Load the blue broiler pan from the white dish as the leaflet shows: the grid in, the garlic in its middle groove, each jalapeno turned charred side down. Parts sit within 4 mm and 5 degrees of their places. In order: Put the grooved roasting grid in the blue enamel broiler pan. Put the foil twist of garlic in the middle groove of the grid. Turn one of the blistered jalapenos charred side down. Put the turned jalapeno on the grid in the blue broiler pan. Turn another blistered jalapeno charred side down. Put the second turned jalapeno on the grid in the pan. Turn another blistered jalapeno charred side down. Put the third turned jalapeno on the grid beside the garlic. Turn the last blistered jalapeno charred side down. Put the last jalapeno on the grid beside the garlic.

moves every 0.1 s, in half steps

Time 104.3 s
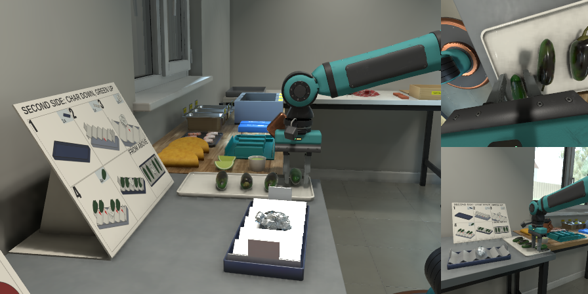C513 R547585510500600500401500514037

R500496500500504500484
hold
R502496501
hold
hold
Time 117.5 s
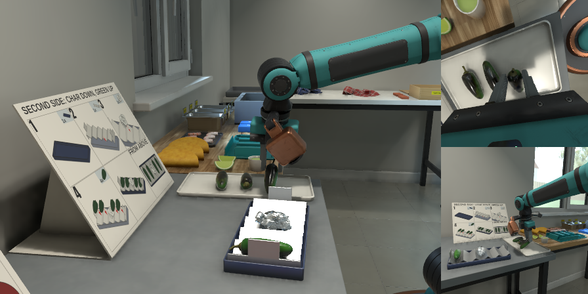C513 R532575510502596527597504478031

R491468465563512471500
R491478465545508482500
R494486464527504490500
R493490466
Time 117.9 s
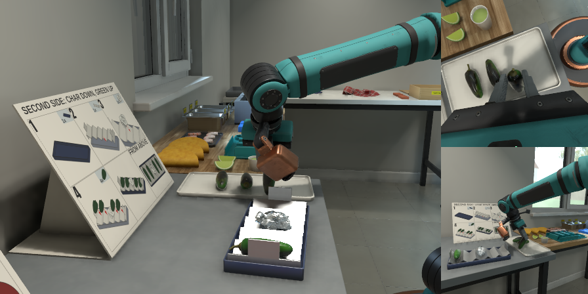C513 R530572504513586549597500474031

R493490466501500498500
R493490466487500502500
R491490465475500506500
R492492463462500510509
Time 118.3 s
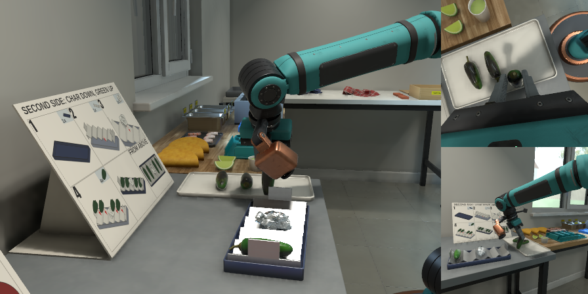C513 R528571499512589543597500474031

R492494463456500512500
R492498461453500513500
R492502463453500513500
R494506464453500513500
